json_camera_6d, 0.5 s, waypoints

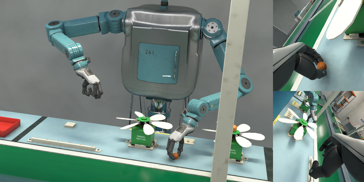R -198 33 1830, -4 95 31, 75 24 -62, 22, tips 16 21 107, 17 73 107, 7 43 74. L 166 271 1754, -5 95 31, 73 -18 66, 24, tips 15 -27 125, 24 -66 126, 6 -66 125. Base. Camera 810, 5 -95 -31
{"right": {"position": [-0.198, 0.033, 1.830], "rotation": [0.664, -0.200, 0.720, 0.746, 0.235, -0.623], "gripper": 0.022, "thumb": [0.016, 0.021, 0.107], "index": [0.017, 0.073, 0.107], "middle": [0.007, 0.043, 0.074]}, "left": {"position": [0.166, 0.271, 1.754], "rotation": [-0.678, -0.256, 0.689, 0.734, -0.178, 0.655], "gripper": 0.024, "thumb": [0.015, -0.027, 0.125], "index": [0.024, -0.066, 0.126], "middle": [0.006, -0.066, 0.125]}, "base": [0.000, 0.000, 0.000]}

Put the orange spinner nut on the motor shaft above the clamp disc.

{"right": {"position": [-0.198, 0.033, 1.830], "rotation": [0.664, -0.200, 0.720, 0.746, 0.235, -0.623], "gripper": 0.022, "thumb": [0.016, 0.021, 0.107], "index": [0.016, 0.073, 0.107], "middle": [0.007, 0.043, 0.074]}, "left": {"position": [0.166, 0.271, 1.754], "rotation": [-0.678, -0.256, 0.689, 0.734, -0.178, 0.655], "gripper": 0.006, "thumb": [0.016, -0.039, 0.122], "index": [0.023, -0.058, 0.124], "middle": [0.006, -0.061, 0.124]}, "base": [0.000, 0.000, 0.000]}
